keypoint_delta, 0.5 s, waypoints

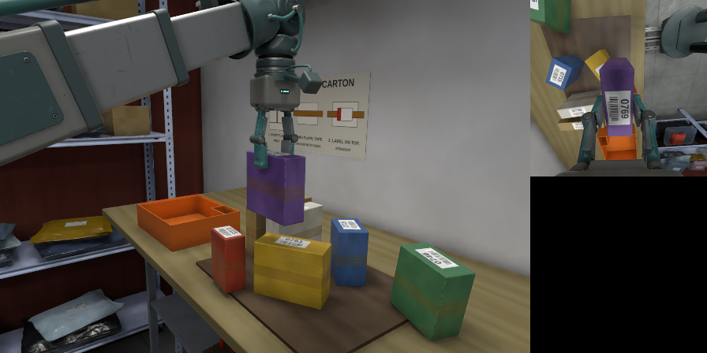R 16 84 590, 0 100 0, -83 0 -55, 42. Base. Camera 1203, 0 19 98, 100 -1 0

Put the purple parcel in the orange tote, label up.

R415510694496499501506500503
